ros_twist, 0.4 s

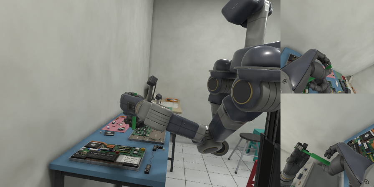R 456 -10 198, 0 100 0, 100 0 -5, 26, tips 15 26 124, 24 67 126, 6 67 125, -10 40 64, -22 39 58. L 455 16 305, 1 -100 7, -100 -1 1, 7, tips 14 -35 124, 23 -57 126, 6 -57 125, -10 -43 56, -22 -42 51. Base. Camera 299 762 404, 18 -98 -11, -98 -19 7

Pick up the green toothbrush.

right_twist: {linear: {x: -0.001, y: -0.025, z: 0.001}, angular: {x: 0.00, y: 0.00, z: 0.00}}
right_gripper: {position: 0.026}
right_thumb: {thumb_x: 0.000, thumb_y: 0.000, thumb_z: 0.000}
right_index: {index_x: 0.000, index_y: 0.000, index_z: 0.000}
right_middle: {middle_x: 0.000, middle_y: 0.000, middle_z: 0.000}
right_ring: {ring_x: 0.000, ring_y: -0.001, ring_z: 0.003}
right_little: {little_x: 0.000, little_y: 0.000, little_z: 0.003}
left_twist: {linear: {x: 0.001, y: 0.024, z: -0.001}, angular: {x: 0.00, y: 0.00, z: 0.00}}
left_gripper: {position: 0.000}
left_thumb: {thumb_x: 0.000, thumb_y: 0.000, thumb_z: 0.000}
left_index: {index_x: 0.000, index_y: 0.000, index_z: 0.000}
left_middle: {middle_x: 0.000, middle_y: 0.000, middle_z: 0.000}
left_ring: {ring_x: 0.000, ring_y: 0.000, ring_z: 0.000}
left_little: {little_x: 0.000, little_y: 0.000, little_z: 0.000}
cmd_vel: {linear: {x: 0.000, y: 0.000}, angular: {z: 0.000}}
